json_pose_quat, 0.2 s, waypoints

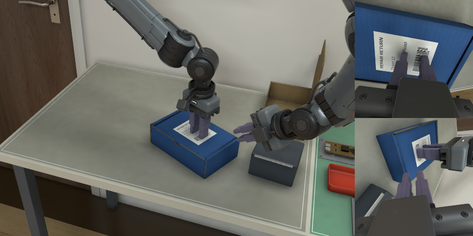R 197 -124 945, -20 76 -61, -16 59 79, 12. L 159 11 878, 2 0 -100, 25 -97 0, 24. Base. Camera -357 -735 1540, 42 71 -57, 87 -49 3
{"right": {"position": [0.197, -0.124, 0.945], "rotation": [0.056, 0.115, -0.890, -0.437], "gripper": 0.012}, "left": {"position": [0.159, 0.011, 0.878], "rotation": [0.001, -0.992, -0.128, -0.009], "gripper": 0.024}, "base": [0.000, 0.000, 0.000]}

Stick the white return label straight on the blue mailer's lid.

{"right": {"position": [0.198, -0.128, 0.949], "rotation": [0.055, 0.116, -0.893, -0.431], "gripper": 0.052}, "left": {"position": [0.159, 0.012, 0.881], "rotation": [0.000, -0.992, -0.128, -0.007]}}
